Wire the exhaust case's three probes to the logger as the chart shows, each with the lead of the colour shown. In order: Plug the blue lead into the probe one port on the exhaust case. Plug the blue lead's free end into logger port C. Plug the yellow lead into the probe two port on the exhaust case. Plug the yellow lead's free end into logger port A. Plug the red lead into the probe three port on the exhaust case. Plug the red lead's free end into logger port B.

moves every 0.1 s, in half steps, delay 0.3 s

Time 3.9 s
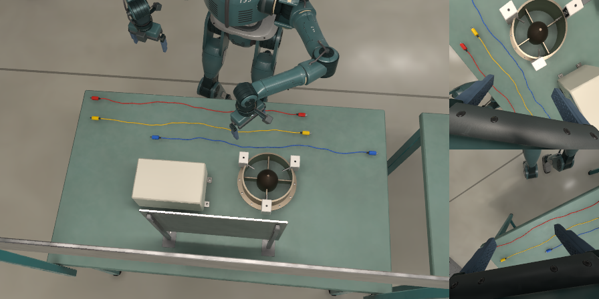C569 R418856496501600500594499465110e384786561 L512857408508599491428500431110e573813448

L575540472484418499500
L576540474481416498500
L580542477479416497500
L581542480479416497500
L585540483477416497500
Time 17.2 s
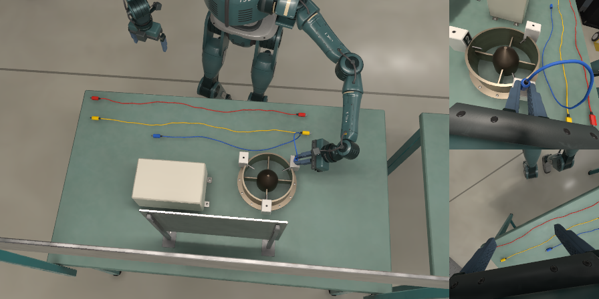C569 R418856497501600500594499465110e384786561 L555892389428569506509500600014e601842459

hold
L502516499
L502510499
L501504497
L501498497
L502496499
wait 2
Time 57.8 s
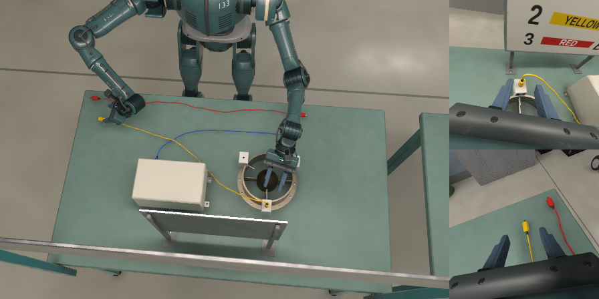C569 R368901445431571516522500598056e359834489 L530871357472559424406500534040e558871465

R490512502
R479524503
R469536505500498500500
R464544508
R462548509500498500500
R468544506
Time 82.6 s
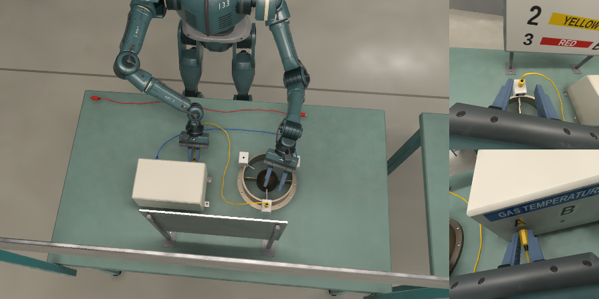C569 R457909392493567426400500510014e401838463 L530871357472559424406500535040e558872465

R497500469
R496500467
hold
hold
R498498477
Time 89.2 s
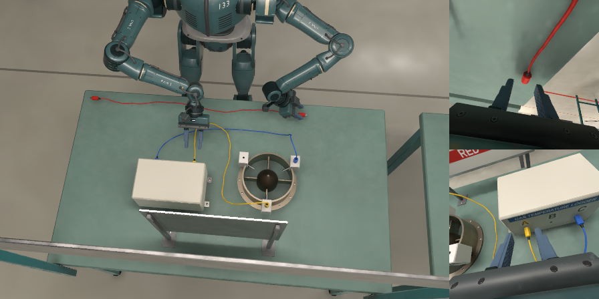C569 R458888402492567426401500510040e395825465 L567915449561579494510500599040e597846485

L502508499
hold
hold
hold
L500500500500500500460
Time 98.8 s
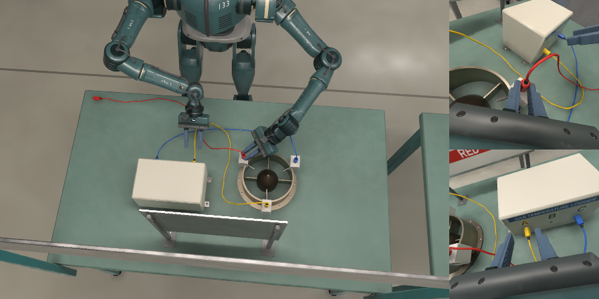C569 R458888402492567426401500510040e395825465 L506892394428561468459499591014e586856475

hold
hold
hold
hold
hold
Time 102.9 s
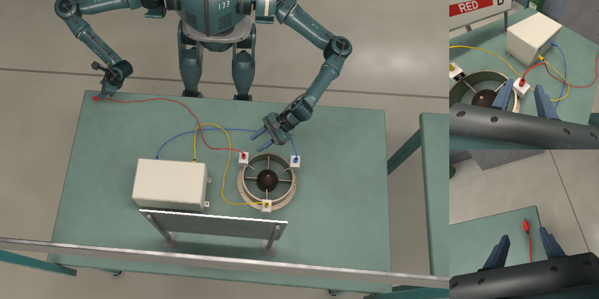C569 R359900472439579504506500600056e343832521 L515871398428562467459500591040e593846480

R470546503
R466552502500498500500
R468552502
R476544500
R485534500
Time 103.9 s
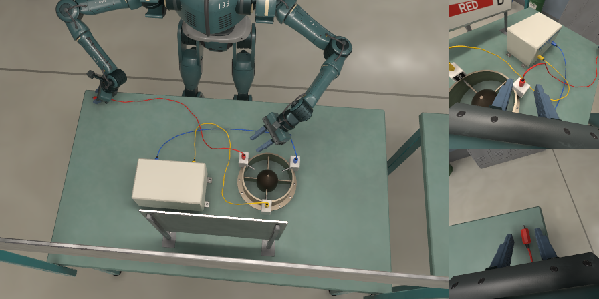C569 R349917473439579503506500600040e343835522 L515871398428562467459500591040e593846480

hold
hold
R500500500500500500460
hold
hold
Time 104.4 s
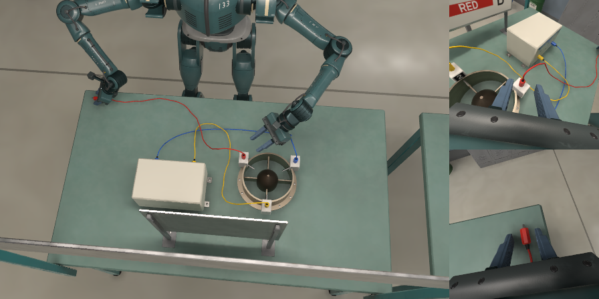C569 R349919473439579503506500600040e343836521 L515871398428562467459500591040e593846480

hold
hold
hold
R500494500
R500484500
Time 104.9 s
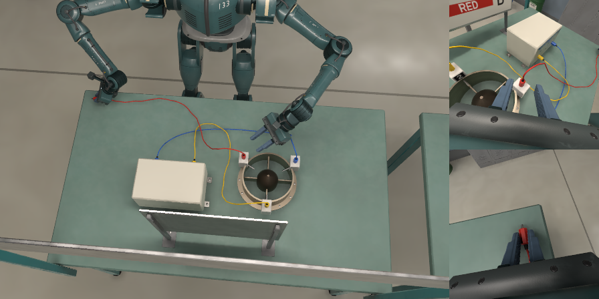C569 R349919473439579503506500600014e343836521 L515871398428562467459500591040e593846480

R500466500
R500448500
R500436500
R498432501
R498442501
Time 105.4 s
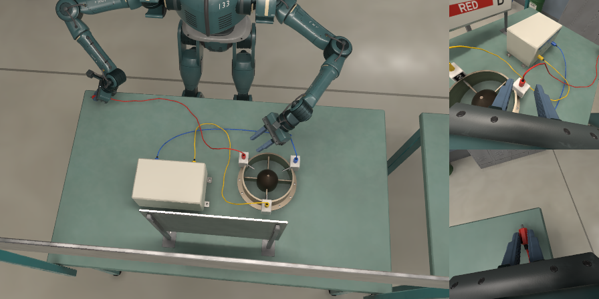C569 R349913473439579503506500600014e343835525 L515871398428562467459500591040e593846480

R501458502
R500476500
R500490500
hold
hold
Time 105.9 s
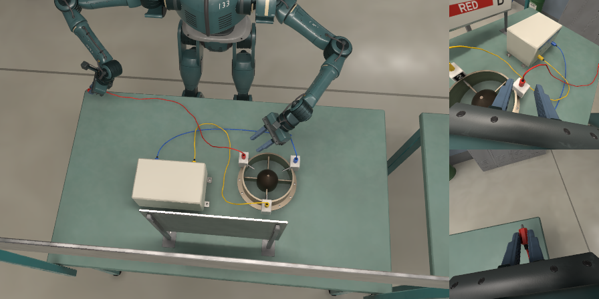C569 R349900473439579503505500600014e342833530 L515871398428562467459500591040e593846480

R508498494500496500500
R516494486500492500500
R529488476500484500500
R540484468500478500500e504488470 Le500502500
R554480460500472500500
R565476450500466500500
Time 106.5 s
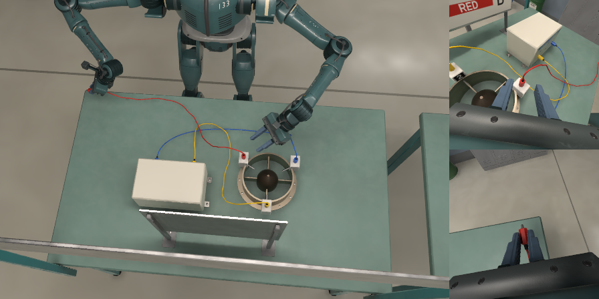C569 R351898471438579501502500600014e342832527 L515871398428562467459500591040e593846480

R573476444500464500500
R576478441497462499500
R582484438497460499500
R586490438500460500500e526486433
R587494436500460500500e534486430
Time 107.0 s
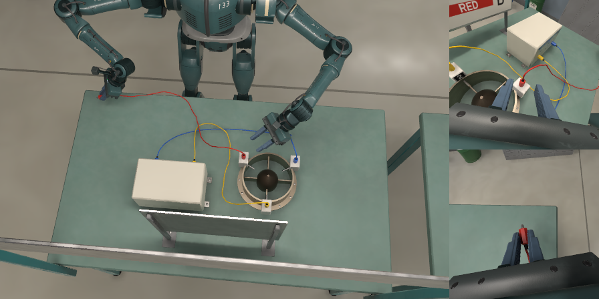C569 R365893460440579485476500597014e345830517 L515871398428562467459500591040e593846480

R587496436499462498500e539486432
R590500437499462498500
R590500437497460499500
R590502437498460501500
R591504439500460500500
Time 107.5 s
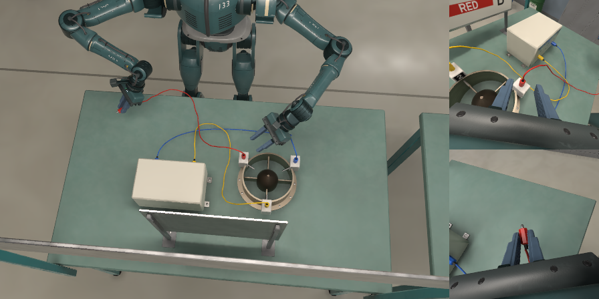C569 R388890443450579465443501582014e353826499 L515871398428562467459500591040e593846480

R587512440499460498500
R583520442497460499500
R579530446497460499500e541508464
R578538449500460500500
R572542451500462500500
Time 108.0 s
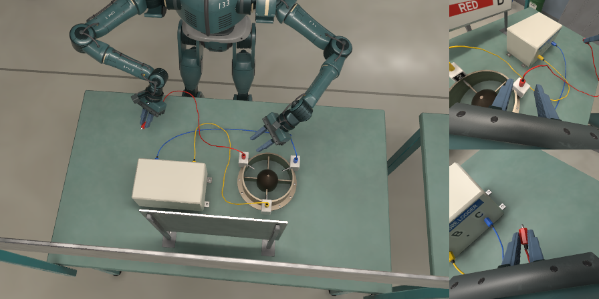C569 R414892425468579447416501554014e366827482 L516871398428562467459500591040e593846480

R566546457499464498500
R554542464497470499500
R542534472498476501500
R531524481500482500500
R523516487499488498500
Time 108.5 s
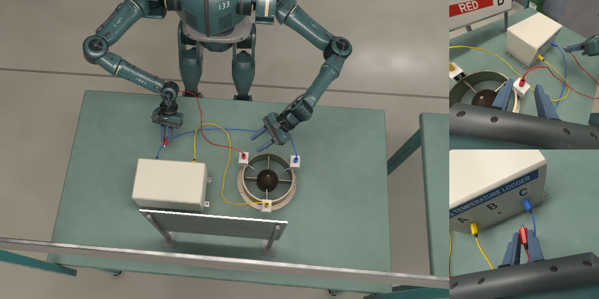C569 R433903412488578439402502522014e376832473 L515871398428562467459500591040e593847480

R510508493499494498500
R501504497500498500500
hold
R500500500
hold
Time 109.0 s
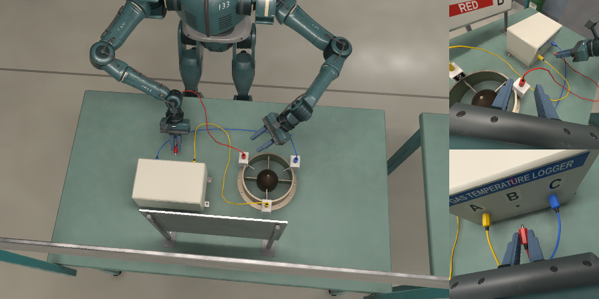C569 R439908408496578437401502510014e379835472 L515871398428562467459500591040e593847480

hold
R499500494
R500500487
R500502476
R498502468
R498502468500498500500
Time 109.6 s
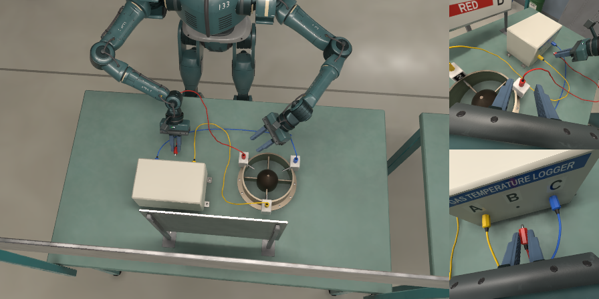C569 R439908406496578437401502510014e380835471 L515871398428562467459500591040e593847480

R499500474
R501500482
R500500491
hold
hold
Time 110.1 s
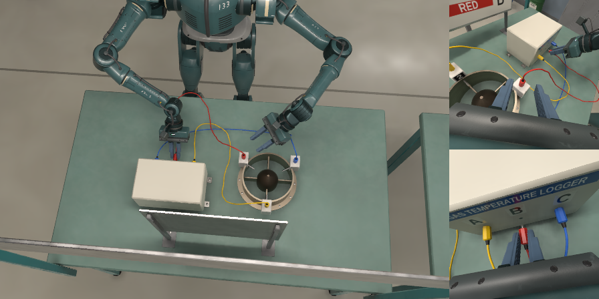C569 R439908400496578437400502509014e382835470 L515871398428562467459500591040e593847480

R498500492
R498502486
R498502486
R499500489
R499500489
R500500485
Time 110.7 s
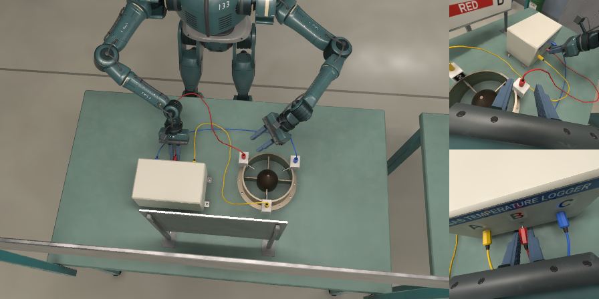C569 R439909397496578437400502509014e383835470 L515871398428562467459500591040e593847480

R499500483
R498498481
R496498478498500501500
R496498473
R495498469
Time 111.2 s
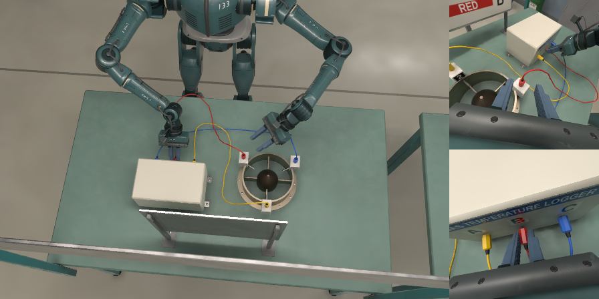C569 R439909396496579438400502509014e384836469 L515871398428561467459501591040e593847480

R496498471
R496498473
hold
hold
R497498479
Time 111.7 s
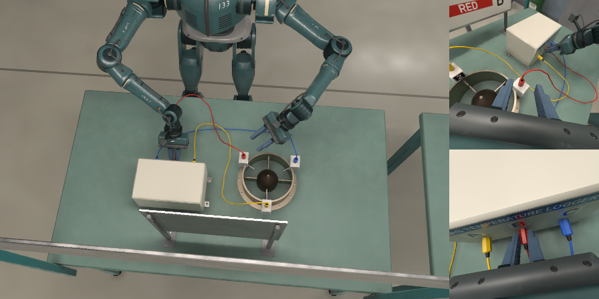C569 R438909394496580440400501509014e385836469 L515871398428561467459501591040e593847480

R499498487
R499498494
R502498499
hold
hold
R502498499498500501526
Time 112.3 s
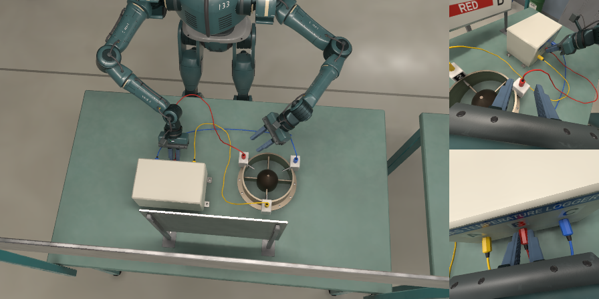C569 R438909394496579439400502509014e385836469 L515871398428562467459500591040e593847480

Re504490498
hold
hold
hold
hold
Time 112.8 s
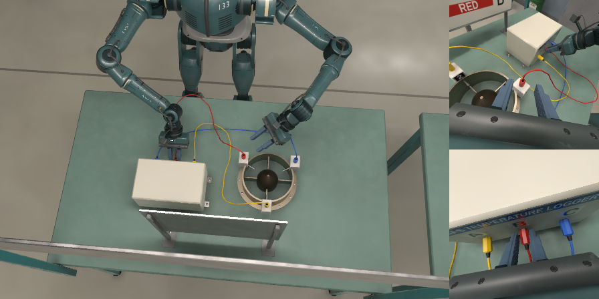C569 R439908394495578438400501509029e385835468 L516871398428561467459500591040e593846480

R498498501 L500498500
R500494504 L500488500
R501488511 L500476500
R501478517 L500460500
R500468524 L500446500
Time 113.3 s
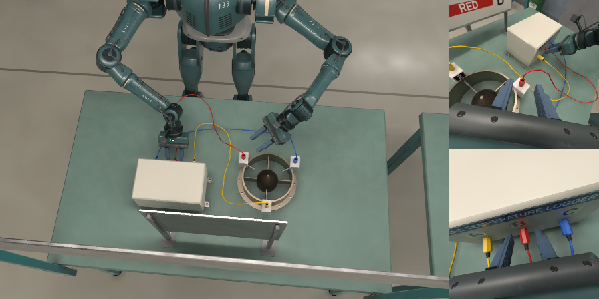C569 R438908394495578438400501509040e385835469 L516871398428562467459500591040e593846480

R495456533 L500430500
R490444540 L500422500
R483436545 L500424500
R476430548 L500436500
R467426548 L500454500
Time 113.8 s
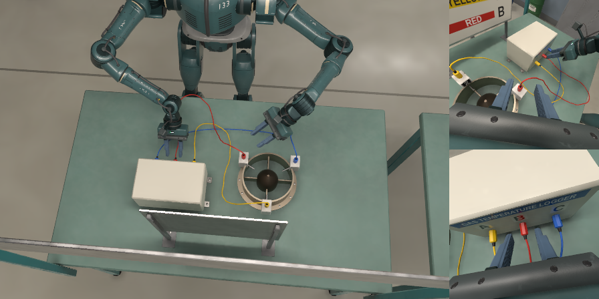C569 R438900401495578438400501509040e381830471 L516857398428561467459500591040e593842479

R463424548 L500470500
R461422549 L500484500
R457422550
R457422550
R457422550e455464565
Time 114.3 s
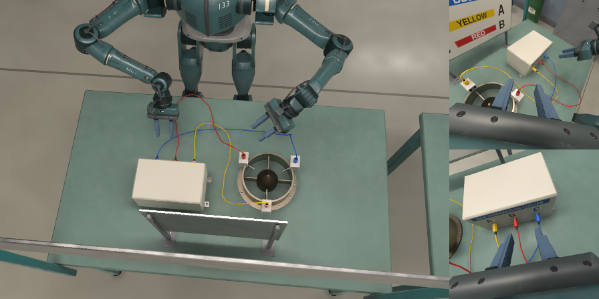C569 R429879415495578438400501509040e367818483 L516844398428562467459500591040e592837476

R459422550
R459420550
R458420552
R457422550
R458424548
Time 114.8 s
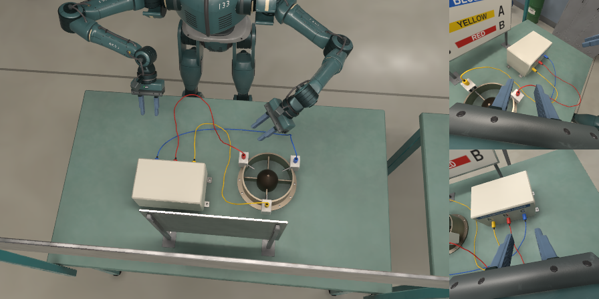C569 R419860427495578438400501509040e357811496 L516844398428561467459500591040e592837476

R462428546
R467440539
R475452531
R481464522500500500500
R487476515
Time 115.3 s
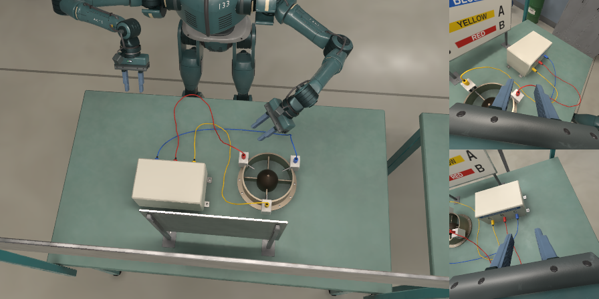C569 R409840440495578438400502509040e349810513 L516844398428561467459500591040e592837476

R493488508
hold
hold
hold
hold
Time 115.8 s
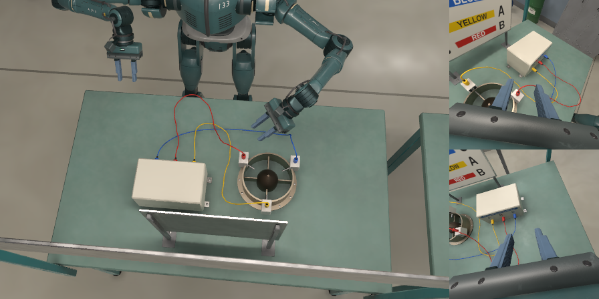C569 R405833445496578438400502509040e347810519 L516844398428562467459500591040e592837476

hold
hold
hold
hold
hold
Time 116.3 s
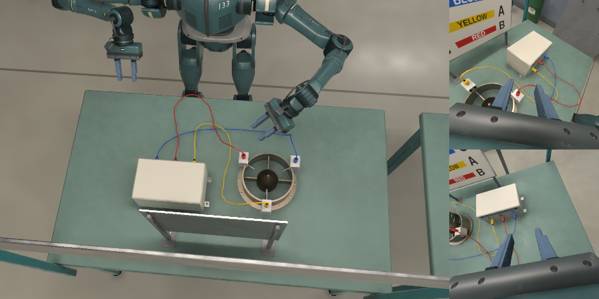C569 R405833445495578438400502509040e347810519 L516844398428562467459500591040e592837476

hold
hold
hold
hold
hold
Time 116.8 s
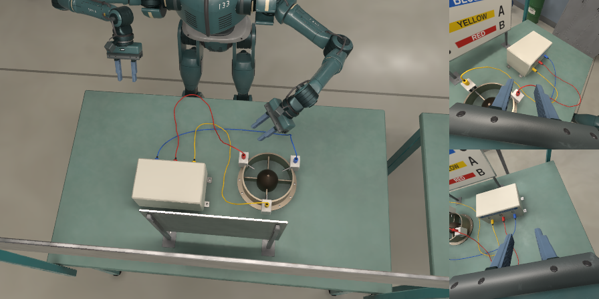C569 R405833445495578438400502509040e347810519 L516844398428562467459500591040e592837476

done
